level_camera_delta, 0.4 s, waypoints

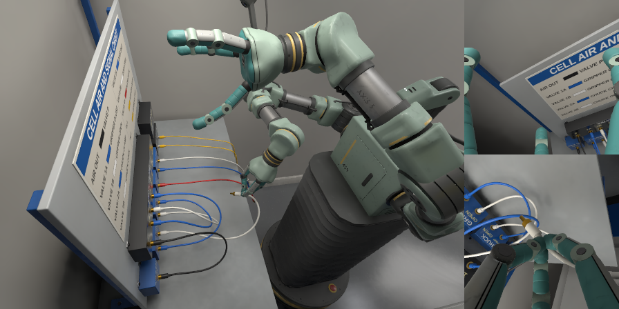R 98 673 447, -41 89 -18, 68 17 -72, 0, tips 0 -1 145, 6 6 148, -7 3 148. L -54 196 347, -96 17 -21, -21 0 98, 142, tips 0 82 147, 71 -41 147, -71 -41 147. Base. Camera 1732, 6 74 67, 100 -8 0

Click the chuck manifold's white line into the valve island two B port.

R450447507518476528564t500535469i456473447m545475447 L500500500500500500500 B500500500
